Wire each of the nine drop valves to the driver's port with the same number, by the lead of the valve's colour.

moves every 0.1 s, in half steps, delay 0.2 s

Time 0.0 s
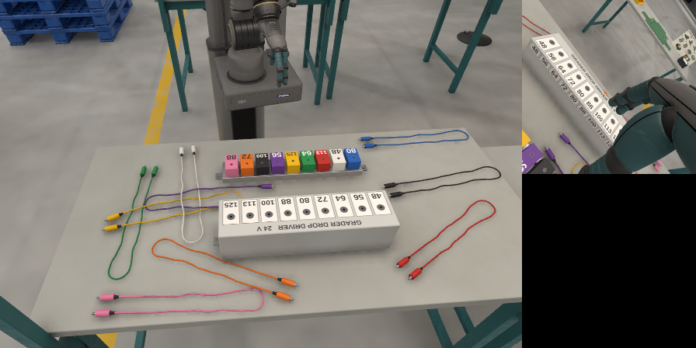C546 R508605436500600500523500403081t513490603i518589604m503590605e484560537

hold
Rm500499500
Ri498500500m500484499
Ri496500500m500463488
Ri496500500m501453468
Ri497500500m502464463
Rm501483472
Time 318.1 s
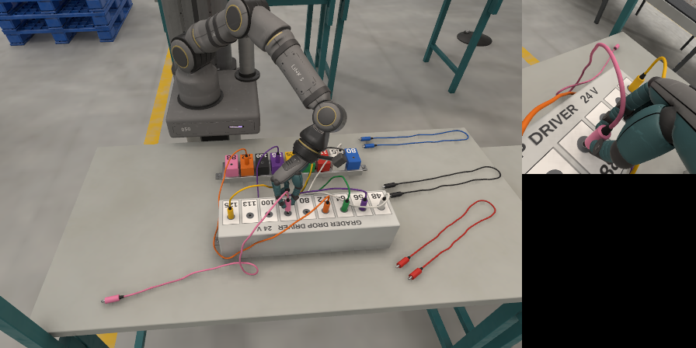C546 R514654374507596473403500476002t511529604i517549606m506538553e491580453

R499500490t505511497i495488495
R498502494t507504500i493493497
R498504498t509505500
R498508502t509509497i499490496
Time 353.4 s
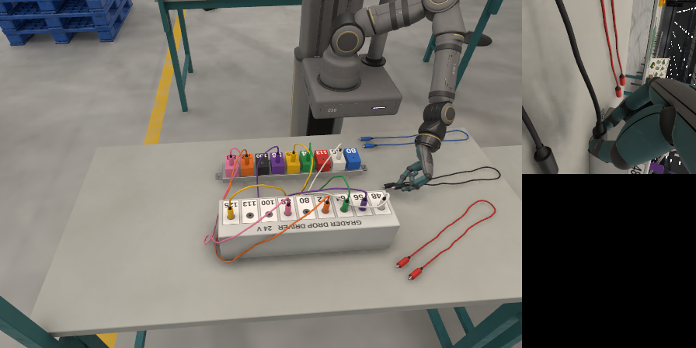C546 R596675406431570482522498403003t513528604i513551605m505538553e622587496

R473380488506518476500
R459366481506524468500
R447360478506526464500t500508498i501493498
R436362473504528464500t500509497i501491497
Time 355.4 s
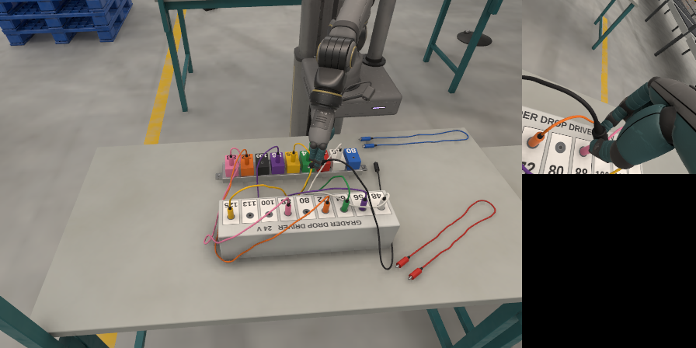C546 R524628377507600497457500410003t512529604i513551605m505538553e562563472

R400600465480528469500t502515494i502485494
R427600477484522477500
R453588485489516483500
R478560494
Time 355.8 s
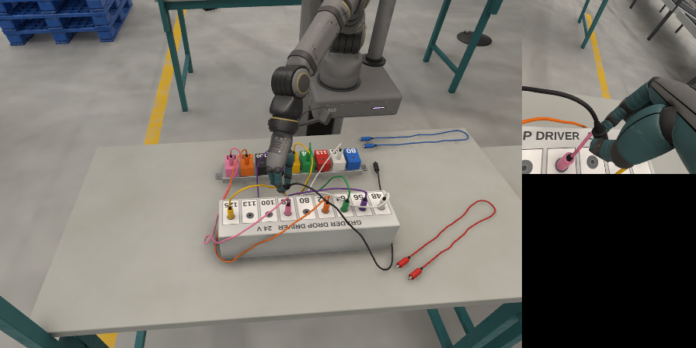C546 R508641371522596485444500417002t512530604i513551605m505538553e550572464

Rt502510497i502489497
R498512500t501505499i501494499
hold
Ri501493498
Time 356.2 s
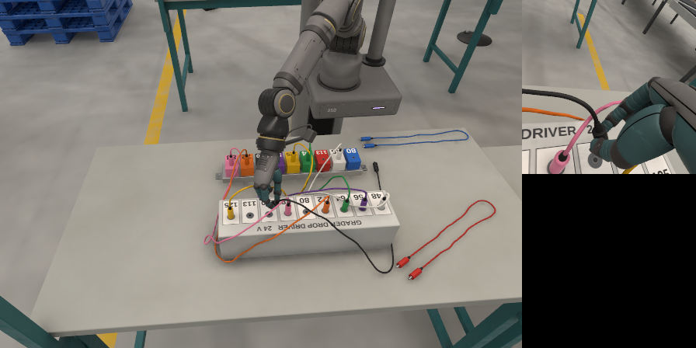C546 R506649370525595482441500419003t512529604i513551605m505538553e546575462

hold
R500500500t501508498i501492498
R500504500494500494500
R498510500489500485500
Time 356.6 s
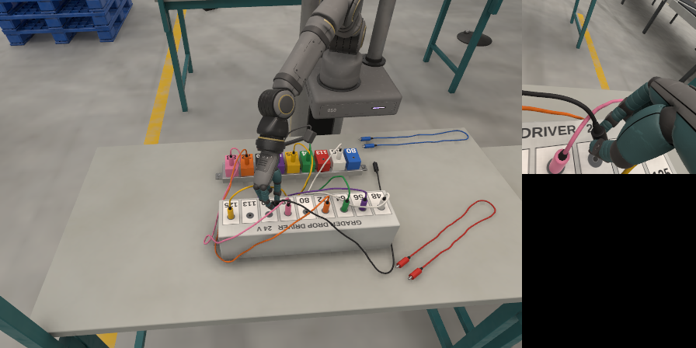C546 R506649370525595482441500419003t512529604i513551605m505538553e546575462

R498514500485500479500
R496516500483500479500
R498510500487500483500
R498506500
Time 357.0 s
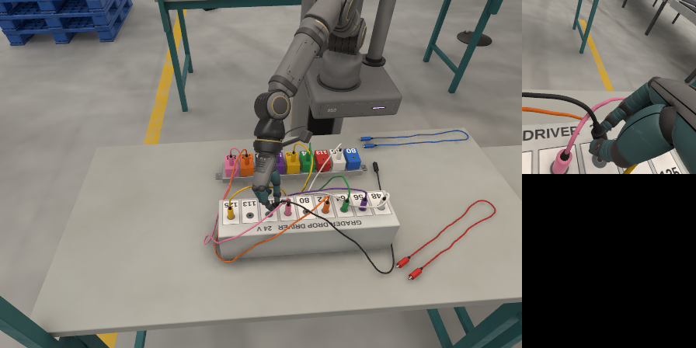C546 R506651370533591476441500419003t512529604i513551606m505538553e541576464

hold
hold
hold
R500504500
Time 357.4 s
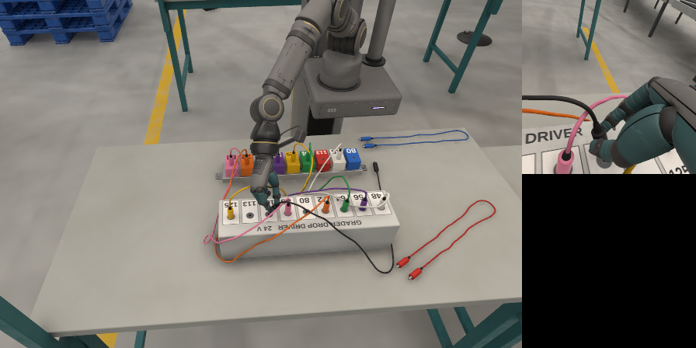C546 R505651370537589473441500419003t511529604i513551606m505538553e539577465

R500508500
R500512500
R500514500
R500514500
R500510500
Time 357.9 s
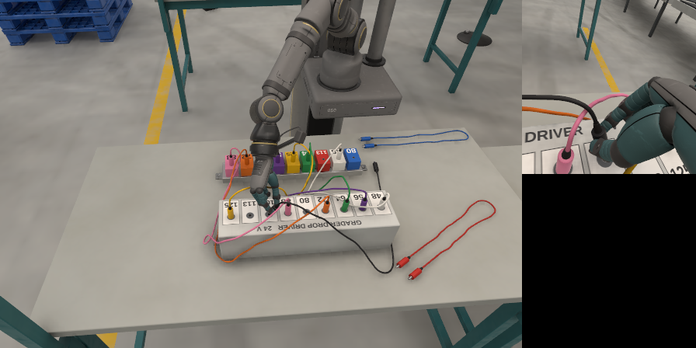C546 R505653370537589473441500419003t512529604i513551606m505538553e538577465

R500506500
hold
Rt502509497i502490496
Rt502511497i502489496
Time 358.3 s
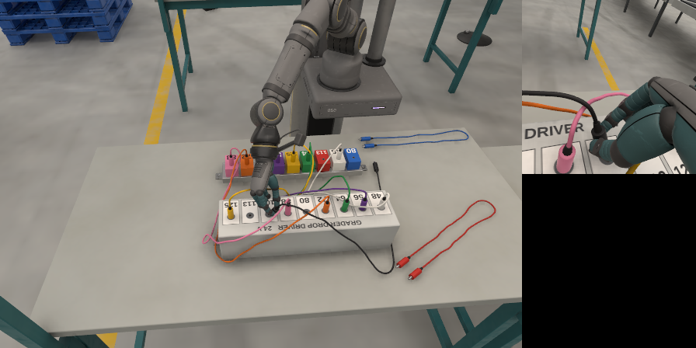C546 R506654370537589473441500419003t512529604i513551606m505538553e538578465

Rt502508498i501493498
hold
hold
R498502500502500502500t501507498
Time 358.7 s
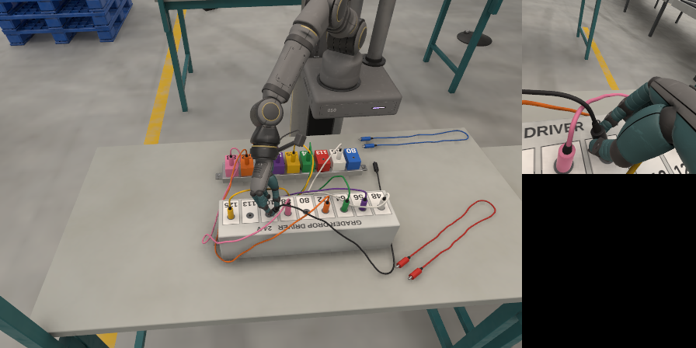C546 R505654370537589473441500419003t512529604i514551605m505538553e538578465

R496502502504500504500
R492502505509500511500
R489498507513500517500
R485496511515500521500t500508498i501491497
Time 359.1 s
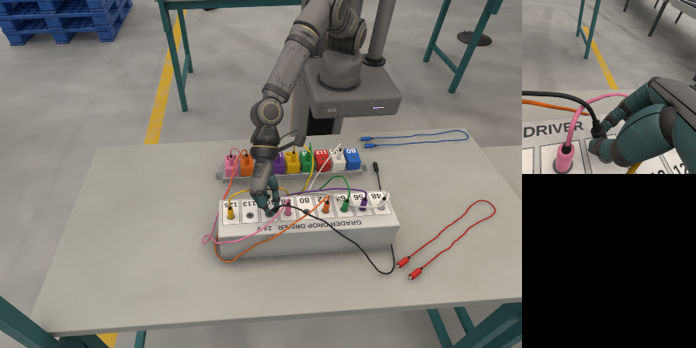C546 R505654370536589473441500419003t513529604i513551606m505538553e538578464

R481496513515500521500t500510497i501489496
R481498511513500517500t501512496i502487495
R485498509509500513500t501514495i502486495
Rt501516494i503485494
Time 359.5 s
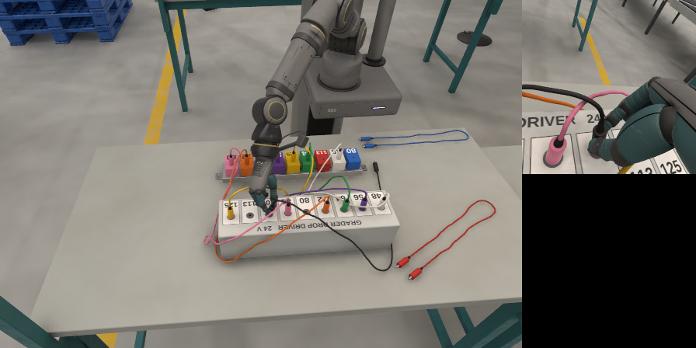C546 R503654372527594480441500419003t513529604i513550605m505538553e543577462

R498498502t501510497i502490497
R504498498t500508498i501492498
R506498494
R506498494
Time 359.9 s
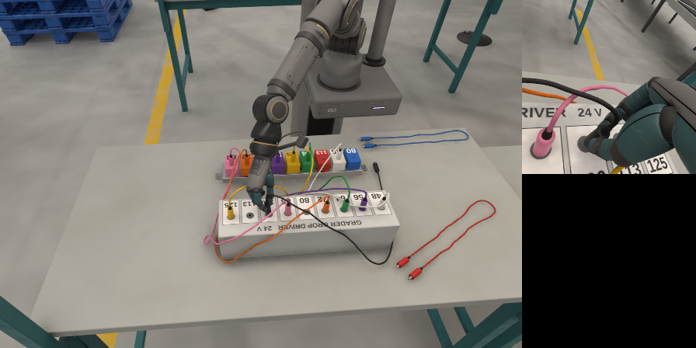C546 R501654372523596483441500419003t513529604i514550605m505538553e544577462

R506500494t501509497i501491497
R504502498
R500506500
R498508500
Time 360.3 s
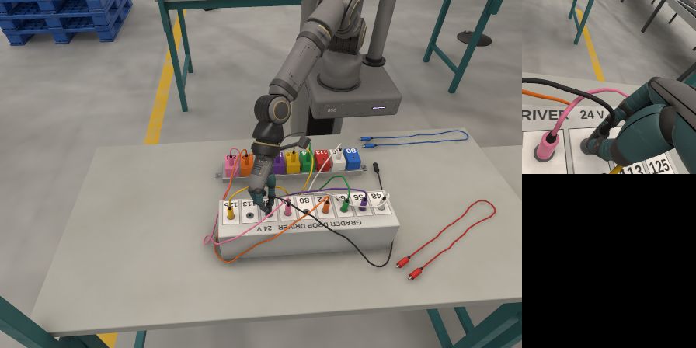C546 R502654372522596483441500419003t513529605i513550605m505538553e545577462

R498510502t501510497i502490497
Rt501512496i502489496
Rt501513496i502487496
Rt501515495i502485495
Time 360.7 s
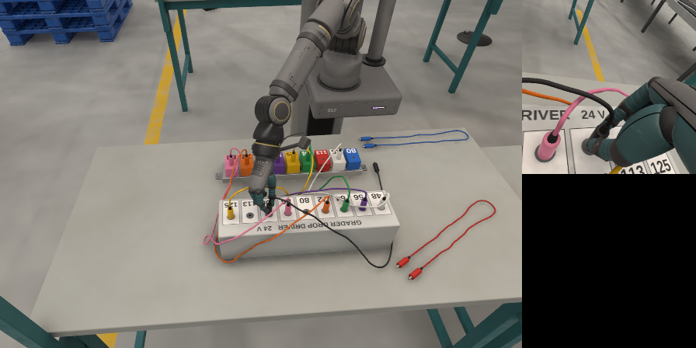C546 R502654372522596483441500419003t513529604i513550605m505538553e544577461

Rt501517494i502484494
Rt501518493i503482492
hold
R500504500i503482493
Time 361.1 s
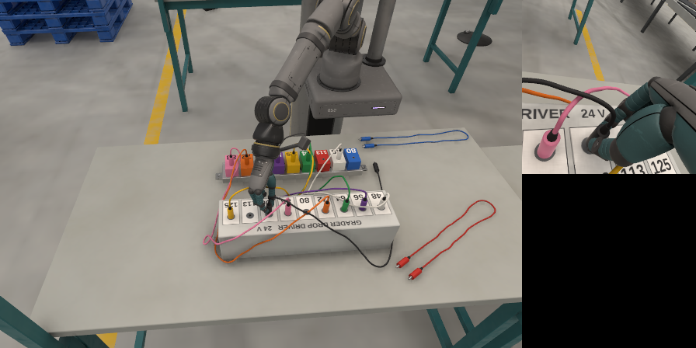C546 R502654372522596483441500419002t513529604i513550605m505538553e544577462

R500498500
R500492500
R500486500
R500482500t501515495i503484494
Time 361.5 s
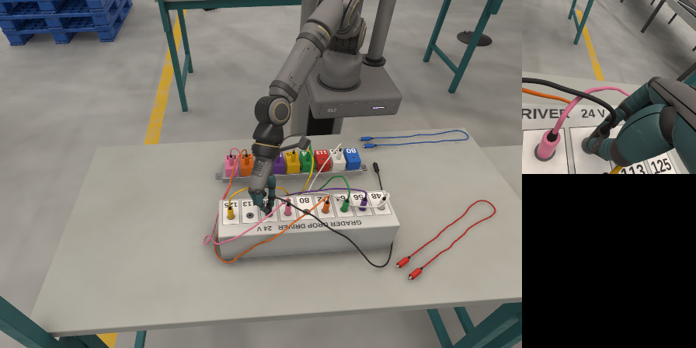C546 R502654372522596483441500419002t513529604i513550605m505538553e544577462

Rt501514496i502486495
Rt501512496i502488496
Rt501509497i502491497
hold
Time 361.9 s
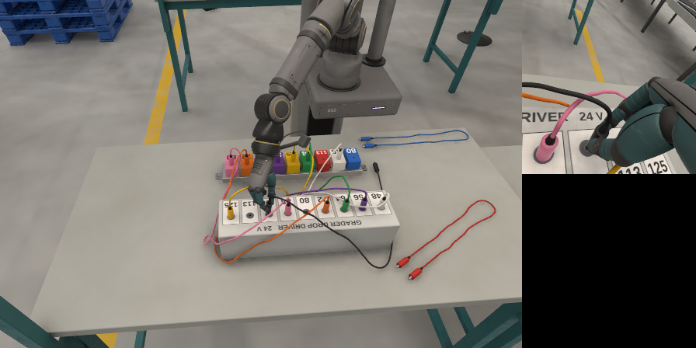C546 R502652372522596483441500419002t512529605i513550606m505538553e545576462

hold
R500500500498500496500
R500502500495500492500
R500502498491500487500
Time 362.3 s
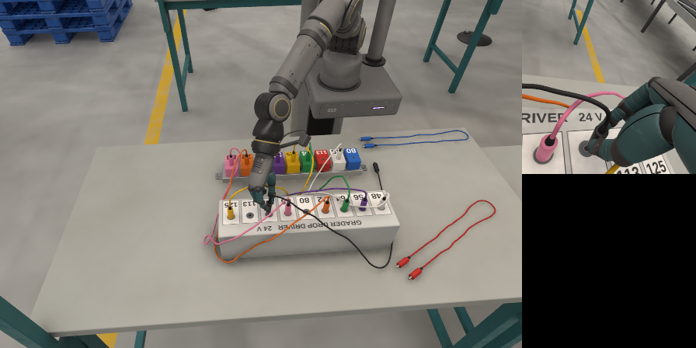C546 R502652372522596483441500419003t512529604i514550606m505538553e545576462

R500502498491500487500
R500500500493500489500
R500500500
R500502500
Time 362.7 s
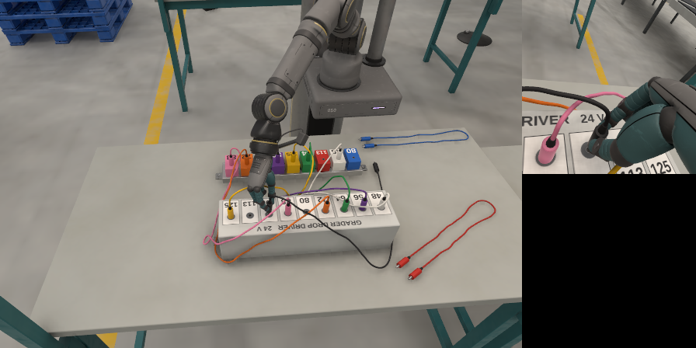C546 R503652371528594480441500419003t512529604i514550606m505538553e542577463

R500504500
R500508500
R500508500
hold
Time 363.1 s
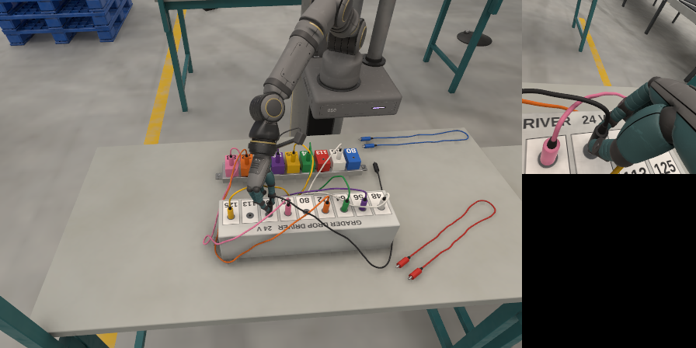C546 R503653371530593478441500419003t512529604i514550606m505538553e541577464

hold
hold
R500502500
R500504500502500502500
R500506500504500506500
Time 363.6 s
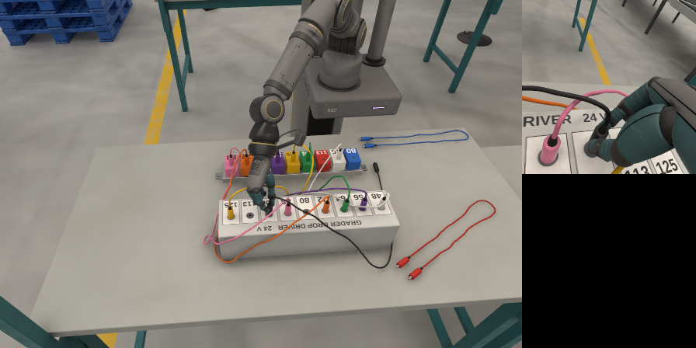C546 R503654372530593478441500419003t512529604i514550606m505538553e541577463

R498504500505500508500
R496504502507500511500t501511497i501489497
R494502504507500511500t501513496i501487496
R494502506507500509500t502515495i502485494
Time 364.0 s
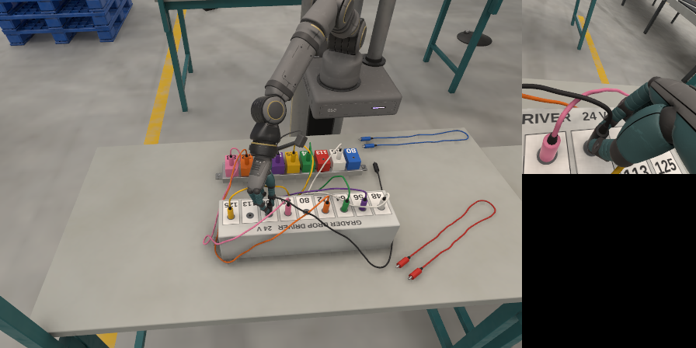C546 R502654372526594480441500419003t513529604i514550606m505538553e542577463

R494502506506500506500t502516494i503484493
Rt502518494i503482493
R498500500t502519493i502482493
R502498498
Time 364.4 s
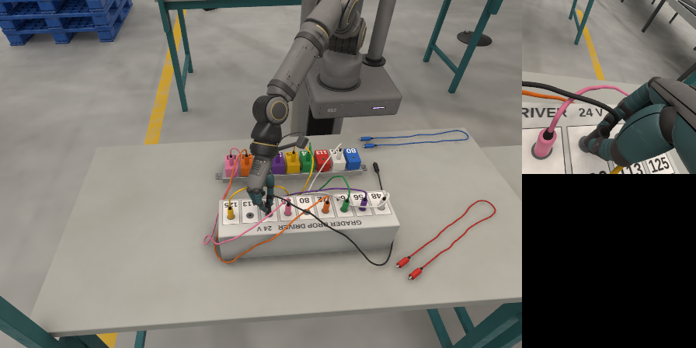C546 R501654372523596483441500419002t513529604i515550605m505538553e544577462

R506498494
R506498494
R506500494t501516494i503484494
R502504498t501511497i502489497
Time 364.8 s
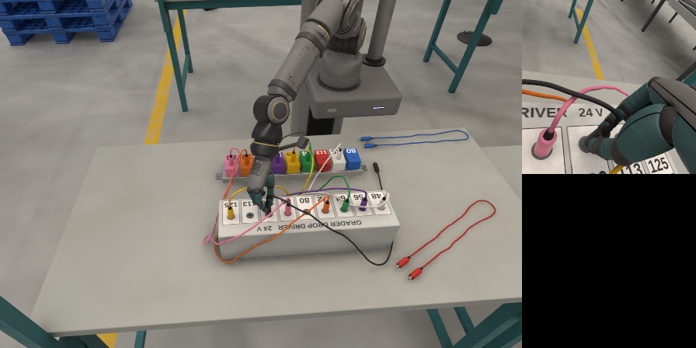C546 R502654372522596484441500419002t513529605i513550606m505538553e544577462

R500506500t500509497i501491497
R500508500t501510497i501489496
R498510500t501512496i502487495
Rt501514495i502486495
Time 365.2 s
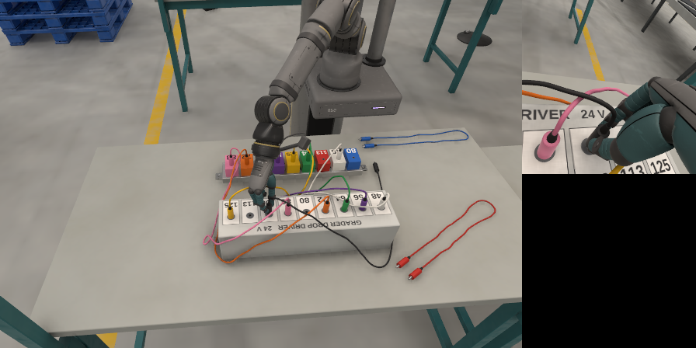C546 R502654372522596484441500419003t513529605i513550606m505538553e545577461

Rt501516494i503484494
Rt501518494i503483494
Rt502519493i504481492
R500506500
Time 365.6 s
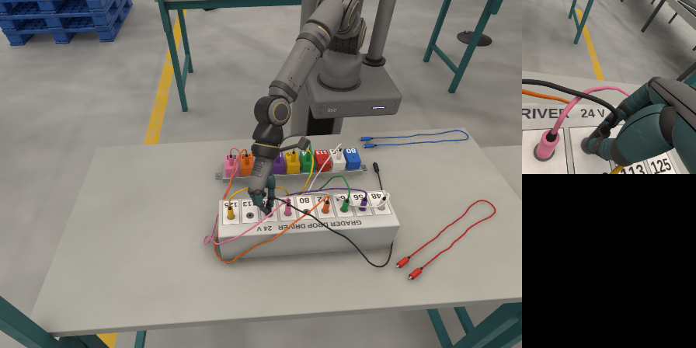C546 R502655372522596484441500419002t513529604i514550606m505538553e544578461

hold
Rt502522491i504478490
R502510500t503528487i506472486
R502512500t503529486i505471485
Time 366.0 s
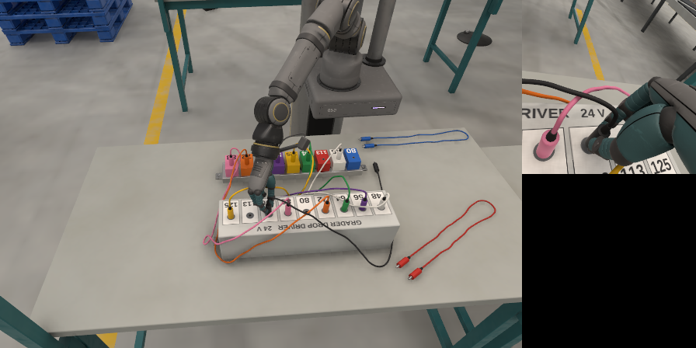C546 R502655372522596484441500419002t513530605i513550606m505538553e544578461

R502514500
R502518500
R502520500i505471484
R504522500
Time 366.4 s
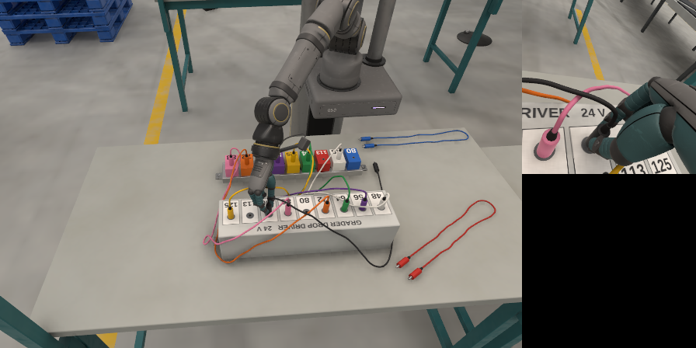C546 R502655372522596483441500419001t513530604i514550606m505538553e544578461

R504524500
R502520500
R502520500
hold
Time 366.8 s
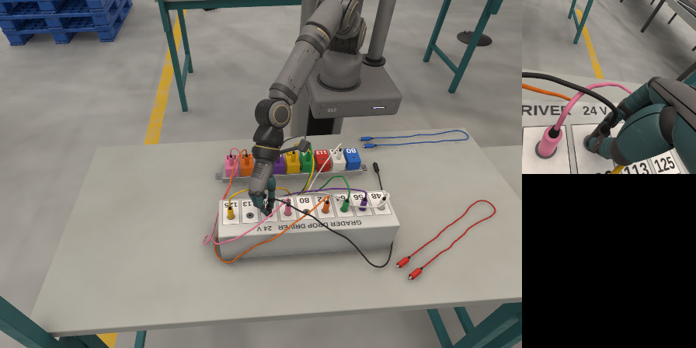C546 R502656372522596483441499419001t513530604i514550606m505538553e544578461

hold
R502510500i505472485
R502504500t502521491i503479490m500500502
Rt501505497i501494497m500499503
R502500500t500494500i499505500m500499508
R500486504t499492500i498506500m500500505
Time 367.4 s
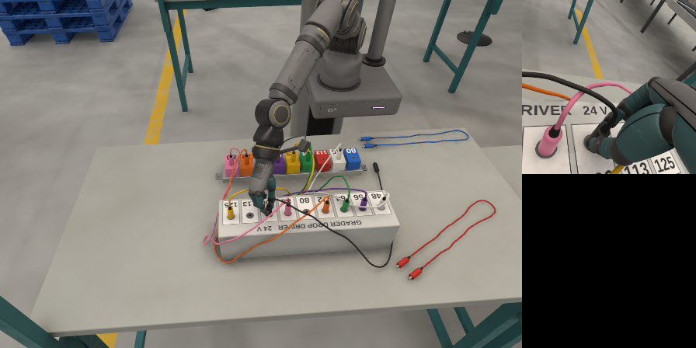C546 R502656372522596483441499419001t513530604i514550606m505538553e544578461

R501464508t499495501i498504500m500500504
R511428519502504504500t500494501i499505500m500500502
R528404530507510509500t500497500i500503500m500500502
R555402542513518517500m500500502
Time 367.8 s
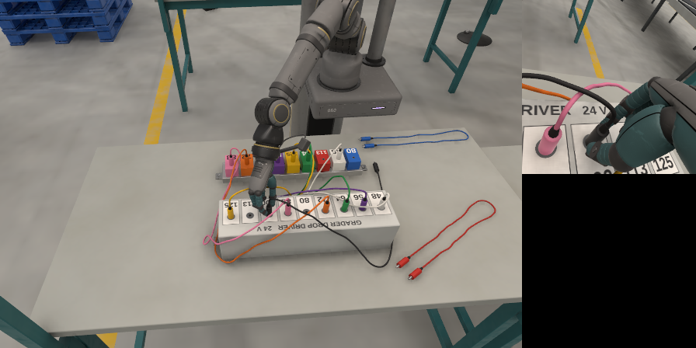C546 R502654373522596484441500419010t513523605i513555605m505537560e545576463

R583416552519524521500
R602440559522530526500e656456537
R614458564524534528500e664476537
R620470566526534528500e662496537
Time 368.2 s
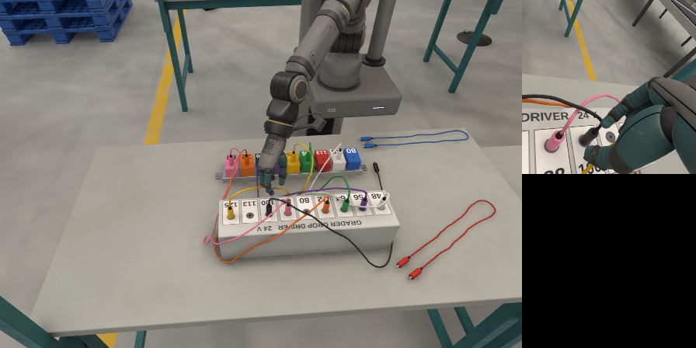C546 R511640379513599489434500425014t513521604i513558605m506537562e563566468

R622478567528536526500
R622484567528536526500
R622488567530536524500
R622492567532534524500
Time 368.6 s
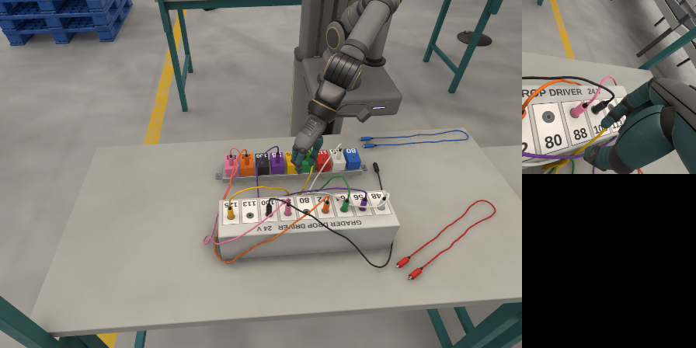C546 R528636389499600502422500438014t513521604i513558605m506537562e586566473

R624498567533534522500
R622508567535534520500
R622518567535536518500
R618532564537536517500
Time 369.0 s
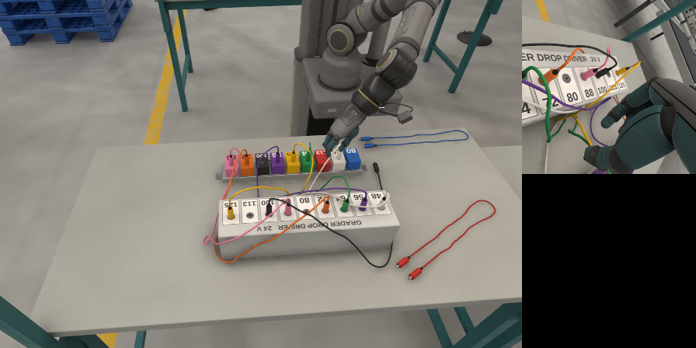C546 R547635400489598519412499453014t513521604i513558605m506537562e601572478

R616544562537536515500
R608562558537534513500
R601578553537534511500
R589596548539534509500
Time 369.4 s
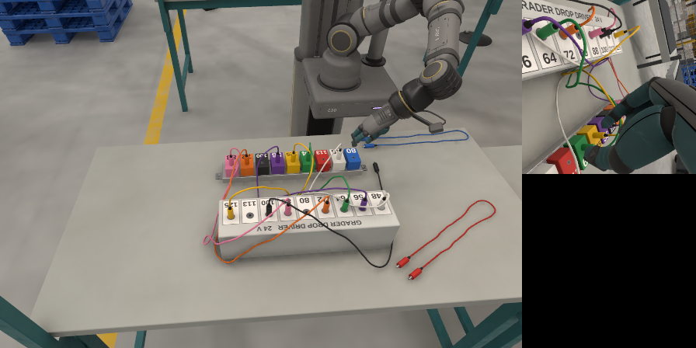C546 R565639410486591538405498470014t513521604i513558605m506537562e609580478

R577608541540536507500
R566618537540536505500
R554620532536534502500
R540610525528526500500
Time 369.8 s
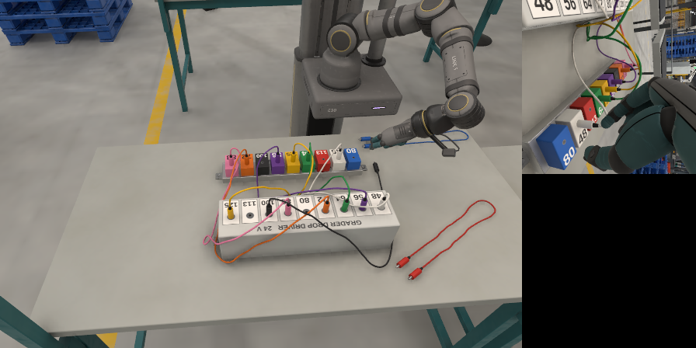C546 R579653418490581558401497487014t513521604i513558605m506537562e612593470

R525590516520518499500
R513560509
hold
hold
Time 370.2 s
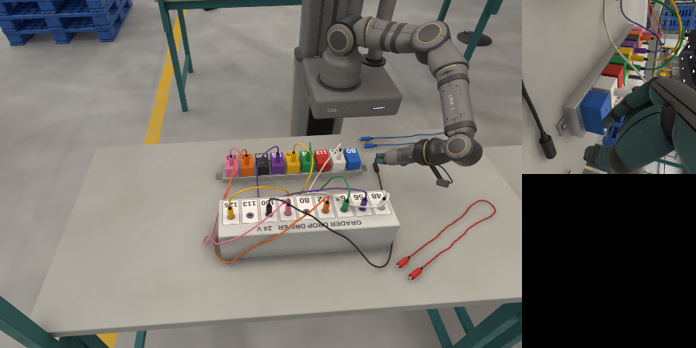C546 R586669422498571570400497500014t513521604i513558605m506537562e609605463

hold
hold
hold
hold
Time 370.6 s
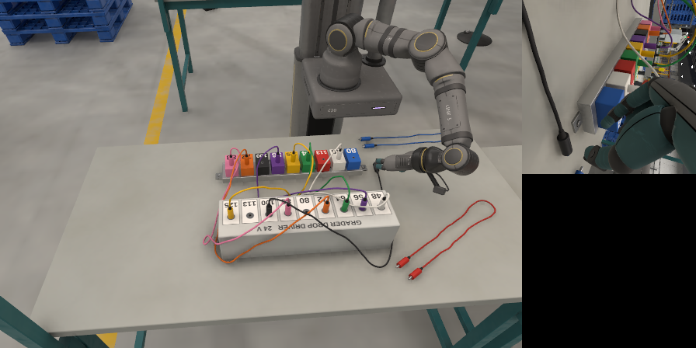C546 R587672423499571571400498501014t513521604i513558605m506537562e609606463

hold
R496498500e506506504
Re506506504
hold
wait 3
